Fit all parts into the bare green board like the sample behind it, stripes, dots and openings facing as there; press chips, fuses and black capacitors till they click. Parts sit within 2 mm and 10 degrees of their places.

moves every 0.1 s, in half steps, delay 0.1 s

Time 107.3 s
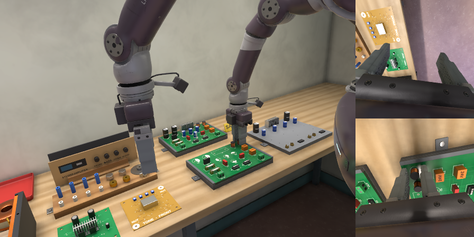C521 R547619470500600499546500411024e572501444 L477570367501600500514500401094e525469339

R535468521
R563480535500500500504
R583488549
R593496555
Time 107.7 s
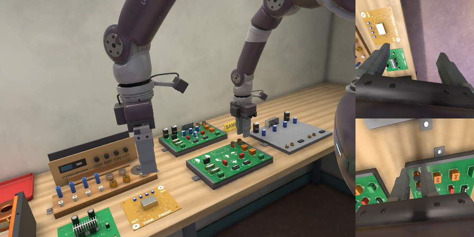C521 R555613475499600500546500411027e580497447 L477570366501600500514500401094e525469339

R595502557501500499500
R582512550
R560524535
R536532520
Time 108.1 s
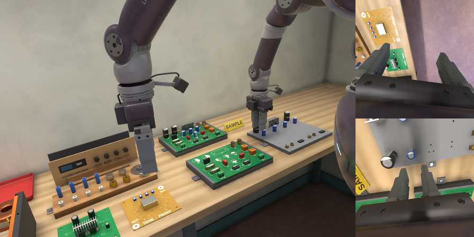C521 R573615486499600500546500411027e590499454 L477570367501600500514500401094e525469339

R515534508
R504526501
R500512497
hold
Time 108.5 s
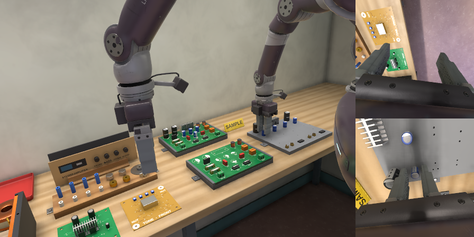C521 R576622488500600500546500411027e590504456 L477570367501600500514500401094e525469339

hold
hold
R501498499500500500473
hold
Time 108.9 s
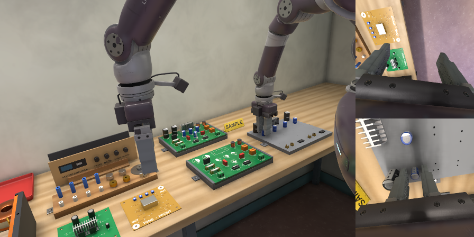C521 R576622488500600500546500411015e590504456 L477570367501600500514500401094e525469339

hold
hold
R500494497
R500488497
R498480496
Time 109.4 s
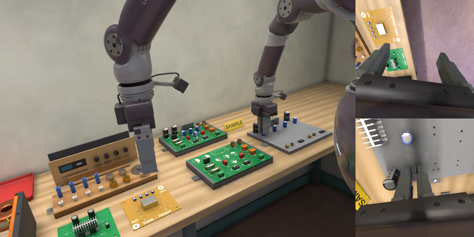C521 R576621488500600500546500411014e590503456 L477570367501600500514500401094e525469339

R495472493
R488466486500508500500
R479466478500520500500
R468468473500538500500
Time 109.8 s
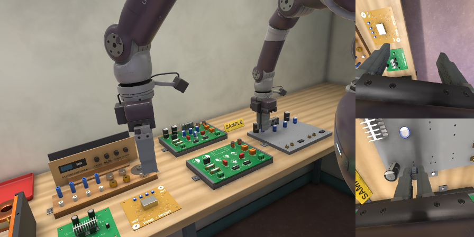C521 R573615486500600500541500409014e589498453 L477570367501600500514500401094e525469339

R460474466500558500500
R456480462500574500500
R454486461500588500500
R453490460500594500500
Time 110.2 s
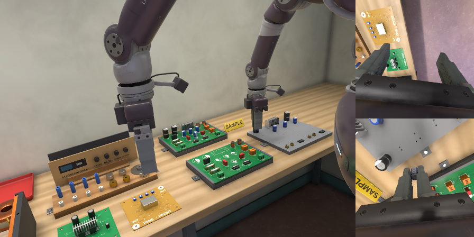C521 R565611480501600501500501400014e585495449 L477570367501600500514500401094e525469339

R453494460500598503500
R453496460500598503500
R453498460499598501500
R453498460500598500500
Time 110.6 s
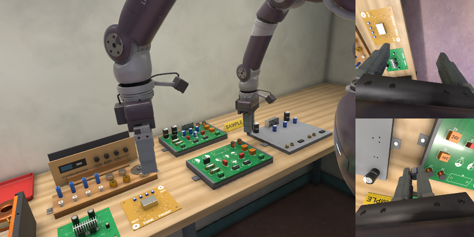C521 R554610470500600500429501430014e578493443 L477570367501600500514500401094e525469339

R453498460500598500500e476508473 Le499500501
R453498460499600501500
R453498460500598503500
R453498460501598501500
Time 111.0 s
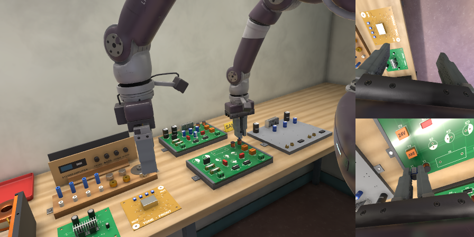C521 R544610462501600500400501492014e572495437 L477570366501600500514500401094e525469339

R453498460500598500500
R454500461499598501500
R454502461500596503500
R454504461500588503500
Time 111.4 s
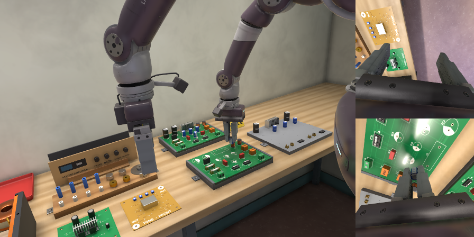C521 R535610455501600500414501552014e568495433 L477570366501600500514500401094e525469339

R456508462499576501500
R460510466500558500500
R466514469500538500500
R473516476500520503500
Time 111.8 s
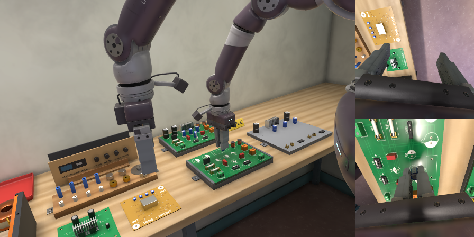C521 R525613447501600500451501587014e561499428 L477570366501600500514500401094e525469339

R481518482
R491516489
R497512494500500500500
R500508497
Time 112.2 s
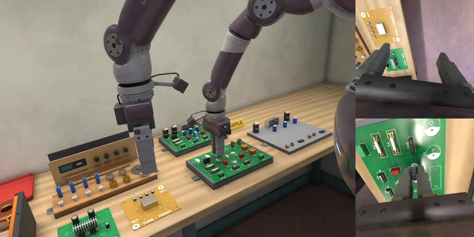C521 R522617445500600500454500589014e558502427 L477570366501600500514500401094e525469339

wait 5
R503498500
hold
hold
hold
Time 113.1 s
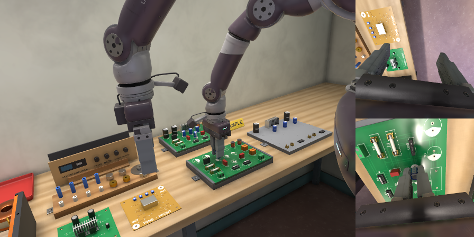C521 R522617445500600500454500589014e558503427 L477570366501600500514500401094e525469339

R500500500
R500502500
R501504501
R503504500
R501506499
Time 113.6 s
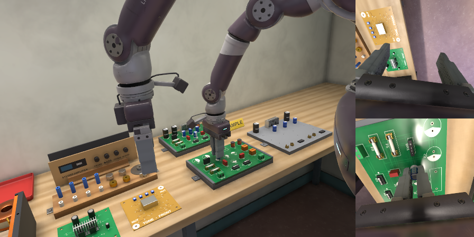C521 R522618445500600500454500589014e558504427 L477570366501600500514500401094e525469339

R501508499
R501510499
hold
hold
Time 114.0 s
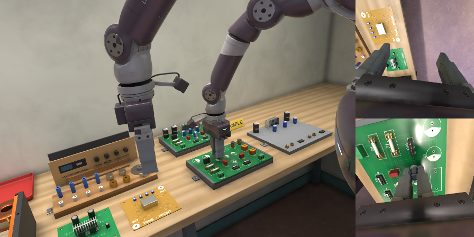C521 R522618445500600500454500589014e558504427 L477570366501600500514500401094e525469340

R501502499
R501496499
hold
hold
R503498497
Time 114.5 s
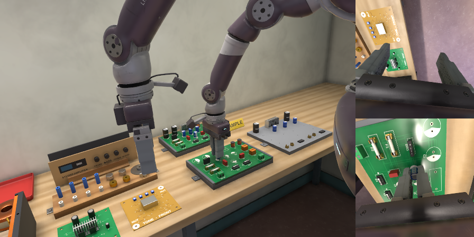C521 R522618445500600500454500589014e558503427 L477570367501600500514500401094e525469339

R503500497
R501506499
R500508500
hold
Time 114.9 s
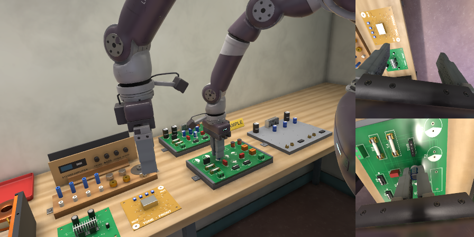C521 R522619445500600500454500589014e558504427 L477570366501600500514500401094e525469339

R501500499
hold
hold
R503500500500500500510
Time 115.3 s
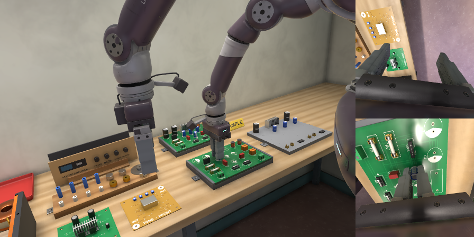C521 R522619445500600500454500589014e558505427 L477570366501600500514500401094e525469339

R503500500500500500507
hold
hold
R501488499
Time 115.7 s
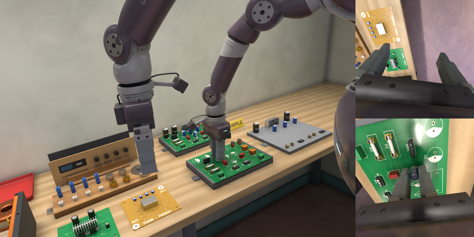C521 R522619445500600500454500589021e558505427 L477570366501600500514500401094e525469339

R501470499
R512458508
R531460523
R556470540
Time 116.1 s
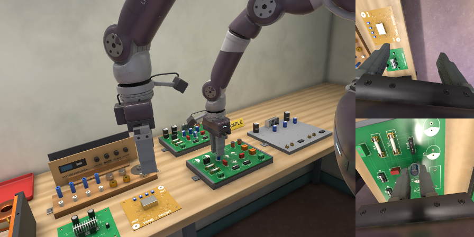C521 R523614445499600500454500589021e559501427 L477570366501600500514500401094e525469339

R578478557
R591488567500500500506
R595494568
R597498569
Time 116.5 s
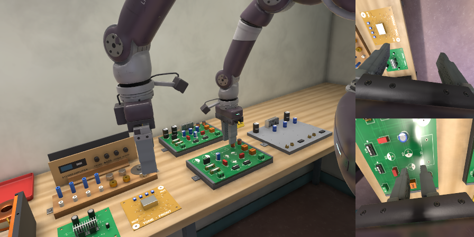C521 R539610458499600499454500589027e571494436 L477570366501600500514500401094e525469339

R597500569
R597500569
R595498571
R594498569503498497500
